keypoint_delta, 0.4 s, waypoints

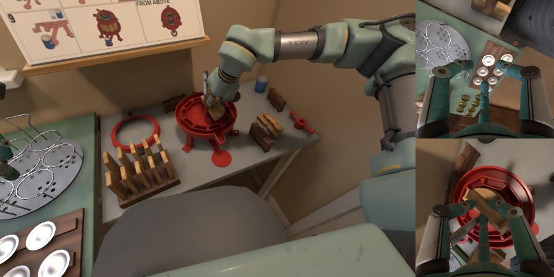R 28 366 468, -18 88 44, 33 47 -82, 28, tips 0 -29 146, 18 7 151, -17 7 150. L -364 255 137, 0 100 0, 97 0 -25, 48, tips 0 32 147, 27 -16 146, -27 -16 147. Base. Head -11 51. Camera 522, 0 78 63, 100 0 0

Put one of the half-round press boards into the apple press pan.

R500521494502501493492489519i484498494m514497495 L500500500504500499496500501t500500500i500500500m500499500
